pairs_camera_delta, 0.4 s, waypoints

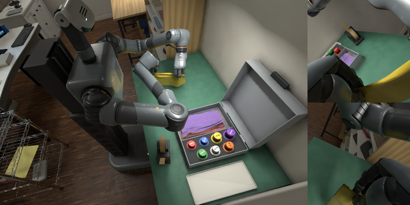R -3 -190 1000, 13 58 80, 15 -81 57, 0, tips 18 45 121, 24 58 124, 6 55 123, -14 43 56. L 151 -176 962, 13 58 81, 14 -82 56, 0, tips 17 -45 120, 25 -58 124, 6 -54 123, -14 -42 57. Base. Camera 1599, -13 -58 -80

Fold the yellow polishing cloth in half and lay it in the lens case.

R: position x=-1 y=+0 z=+0 thumb thumb_x=+4 thumb_y=+23 thumb_z=-12 index index_x=-1 index_y=-15 index_z=-6 middle middle_x=+0 middle_y=-13 middle_z=-7 ring ring_x=+0 ring_y=+0 ring_z=+0 | L: position x=-1 y=+0 z=+0 thumb thumb_x=+3 thumb_y=-23 thumb_z=-12 index index_x=-1 index_y=+16 index_z=-7 middle middle_x=+0 middle_y=+11 middle_z=-6 ring ring_x=+0 ring_y=+0 ring_z=+0 | base forward=+0 left=+0 turn_left=-11.5
